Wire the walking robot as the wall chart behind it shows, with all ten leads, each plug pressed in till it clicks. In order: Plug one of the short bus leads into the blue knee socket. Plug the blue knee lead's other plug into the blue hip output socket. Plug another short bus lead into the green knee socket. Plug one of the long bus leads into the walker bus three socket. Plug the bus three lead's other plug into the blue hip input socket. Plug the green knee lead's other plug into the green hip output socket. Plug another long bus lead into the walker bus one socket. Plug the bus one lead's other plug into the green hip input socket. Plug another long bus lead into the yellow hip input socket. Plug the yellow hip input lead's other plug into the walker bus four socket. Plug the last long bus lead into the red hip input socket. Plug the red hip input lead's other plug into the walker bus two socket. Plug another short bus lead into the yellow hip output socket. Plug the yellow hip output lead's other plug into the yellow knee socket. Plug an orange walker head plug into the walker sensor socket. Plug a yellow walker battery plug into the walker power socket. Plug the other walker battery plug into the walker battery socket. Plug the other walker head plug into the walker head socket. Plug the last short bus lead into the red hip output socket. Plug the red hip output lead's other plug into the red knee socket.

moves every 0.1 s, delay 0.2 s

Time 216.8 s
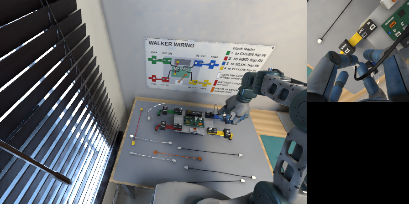C549 R596657363500600500515500599002t500487657i529500659m500509657r453500660e589562296

R475491542
R477498540
R480506534
R488518521
R495528510
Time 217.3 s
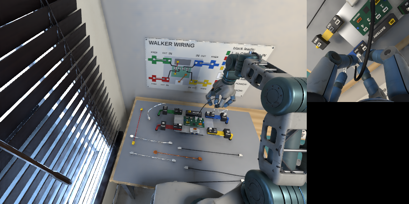C549 R585654382500600499515501599002t500487657i529500659m500509657r452500660e583569313

R499531502
R500528500
R500516499
R500505500
hold
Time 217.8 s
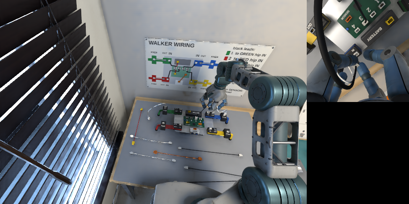C549 R583668385500600500515500599002t500487657i529500659m500509657r452500660e582574318

hold
R500507500
R500513499
R500514500
R500511500
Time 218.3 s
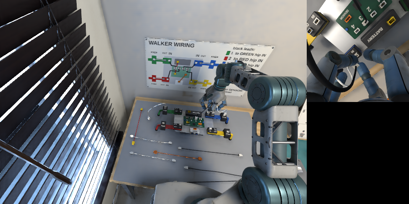C549 R583671385500600500515500599002t500487657i529500659m500509657r452500660e582575319

R500509500e501505501
R500507500e502507499
R500506500e501505501
R500505500
R500506500
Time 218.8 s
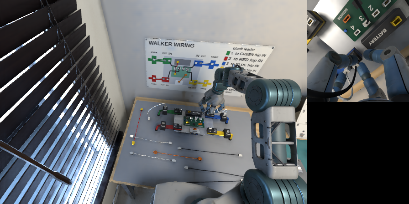C549 R583676385500600500515500599002t500487657i529500659m500508657r452500660e583578320

R500507500
R500507500
hold
hold
R501507500
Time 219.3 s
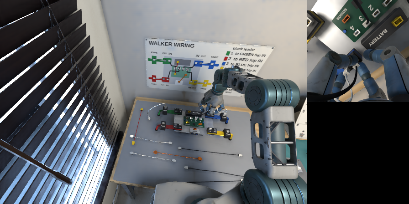C549 R583676385500600500515500599002t500487657i529500659m500508657r452500660e583578321

R501508500
hold
R500506500
hold
hold
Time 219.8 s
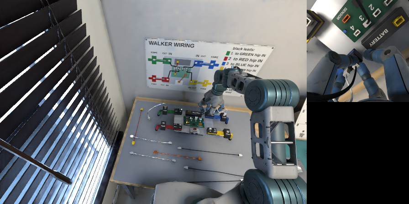C549 R583677385500600500515500599002t500487657i529500659m500508657r452500660e583578321

R500502500
R500499500
R500499500
hold
hold
Rt500492498m500506500
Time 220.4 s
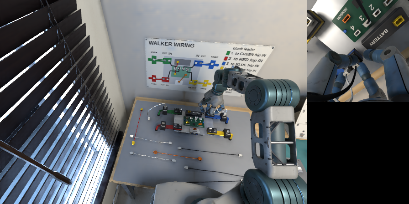C549 R583677385500600500515500599002t500487657i529500659m500509657r452500660e583578321

hold
Rt500492498m500506500
Rt500489500m500506500
Rt500495502i501500499m500507500r499500499
Rm500505501
Rt500501502i501500499r499500498
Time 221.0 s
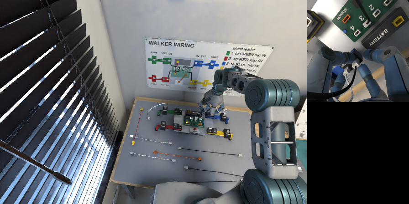C549 R583677385500600500515500599023t500474655i529500659m500517656r452500660e583578321

Ri501500499
hold
hold
R500487500
R500473500
R500461500
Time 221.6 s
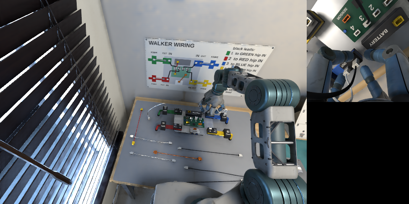C549 R583675385500600500515500599025t500475657i530500658m500520657r451500658e583577320

R500456500
R500453500
R499454500
R500459500
R500468500
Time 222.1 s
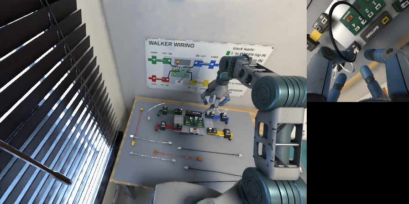C549 R583651385500600501515499599025t500475657i530500658m500520658r451500658e582569314

R500482500
R500494500
hold
hold
hold
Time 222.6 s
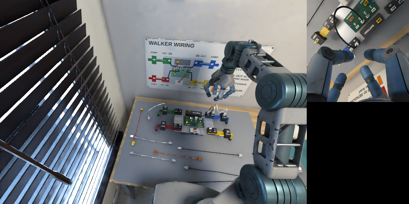C549 R584643385500600500515500599025t500475657i530500658m500520658r451500658e582567313

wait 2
R490500500500504500500
R479500500500509500500
R467500501500515500500e487500503
R459500501500519500500e484501503
R453500500500522500500
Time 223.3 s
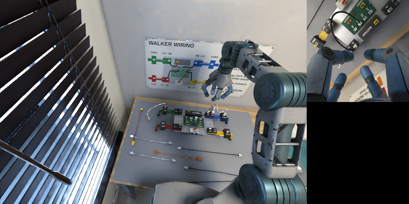C549 R578643385500600500524500597025t500475657i530500658m500520658r451500658e578567313

R450500500500523500500
R449500500500523500500
R450500501500523500500
R450500501500523501500
R450500501500523501500
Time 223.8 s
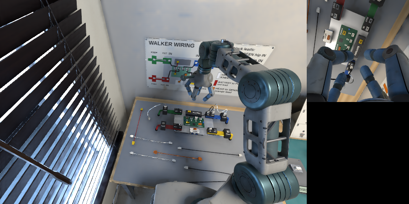C549 R552643385500600500561500579025t500475657i530500658m500520658r451500658e566566316

R450502501500523500500
R450505501500523500500
R452508502500523500500e475509511
R455511503500522501500
R456514504501522501500
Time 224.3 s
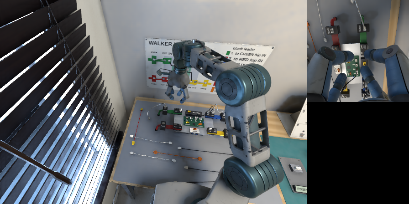C549 R523645386501600499590500543025t500475657i530500658m500520658r451500658e553568322

R457516505501522500500
R458516504500521500500
R461515504500519500500
R468512504501516500500
R476509503501512501500
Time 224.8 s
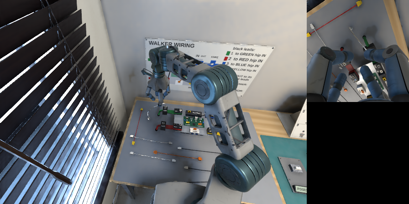C549 R502652388500600499600500508025t500475657i530500658m500520658r451500658e538574329

R488505501
hold
R500500500500500500500
hold
hold
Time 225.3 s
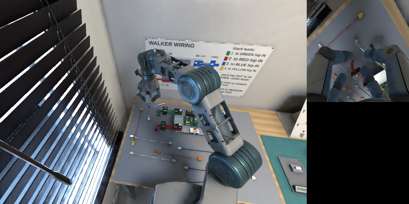C549 R493655389500600500600500494025t500475657i530500658m500520658r451500658e533576331

Ri494500500m500504500r510500500
Rr506500502
Rr506500502
Rr507500501
Rr509500500
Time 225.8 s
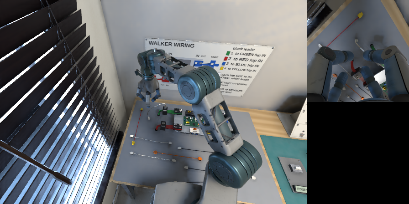C549 R493655389500600500600500494028t500475657i525500658m500523658r457500659e533576331

Rr510500499
Rr510500499
Rr510500499
Rr508500499
hold
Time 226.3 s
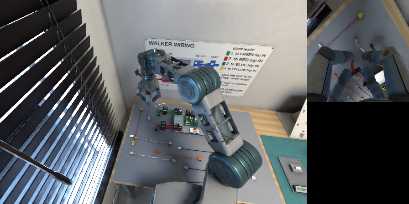C549 R493655389500600500600500494029t500475657i524500658m500524658r469500659e533576331

hold
R498502499500507500500
R497506498500515500500
R495512497501521500500
R494517497501524500500e496506500
